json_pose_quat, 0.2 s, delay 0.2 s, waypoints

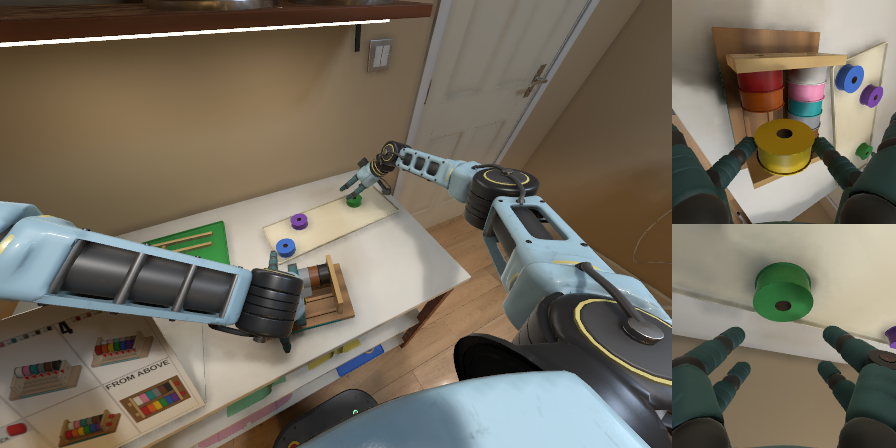R 690 -358 855, 53 31 -79, -50 87 0, 67, tips 18 -42 131, 19 42 131, -19 41 131, -19 -41 131. L 359 -32 905, 44 -9 -89, 88 -16 45, 112, tips 19 92 116, 19 -95 112, -19 -34 131, -19 36 131. Base. Camera 126 -35 1362, 62 -28 -74, -41 -91 0
{"right": {"position": [0.690, -0.358, 0.855], "rotation": [0.314, -0.244, 0.913, 0.086], "gripper": 0.067, "thumb": [0.018, -0.042, 0.131], "index": [0.019, 0.042, 0.131], "middle": [-0.019, 0.041, 0.131], "ring": [-0.019, -0.041, 0.131]}, "left": {"position": [0.359, -0.032, 0.905], "rotation": [0.183, 0.749, 0.620, 0.144], "gripper": 0.112, "thumb": [0.019, 0.092, 0.116], "index": [0.019, -0.095, 0.112], "middle": [-0.019, -0.034, 0.131], "ring": [-0.019, 0.036, 0.131]}, "base": [0.000, 0.000, 0.000]}

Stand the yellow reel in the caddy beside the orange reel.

{"right": {"position": [0.691, -0.358, 0.821], "rotation": [0.312, -0.244, 0.914, 0.090]}, "left": {"position": [0.361, -0.031, 0.845], "rotation": [0.184, 0.742, 0.629, 0.143], "index": [0.019, -0.094, 0.113], "middle": [-0.019, -0.028, 0.130], "ring": [-0.019, 0.030, 0.131]}, "base": [0.000, 0.000, 0.001]}
